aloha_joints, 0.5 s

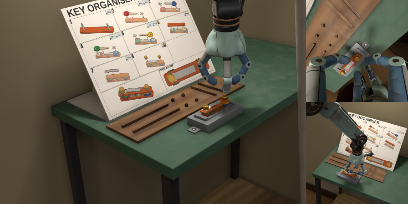R joints 34 32 102 6 38 129, 415 -295 73, 4 -3 -100, -98 -21 -3, 38, tips 0 -27 133, 23 14 132, -23 14 132. Torso joints 292. Base. Camera -171 484 495, 67 -61 -43, -70 -71 -6
[0.602, 0.558, 1.779, 0.106, 0.656, 2.248, 0.27, 0.000, -0.027, 0.133, 0.023, 0.014, 0.132, -0.023, 0.014, 0.132, 0.292, 0.000, 0.000, 0.000]

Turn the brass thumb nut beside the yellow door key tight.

[0.602, 0.221, 2.049, 0.109, 0.369, 2.240, 0.28, 0.000, -0.028, 0.133, 0.024, 0.014, 0.132, -0.024, 0.014, 0.132, 0.292, 0.000, 0.000, 0.000]
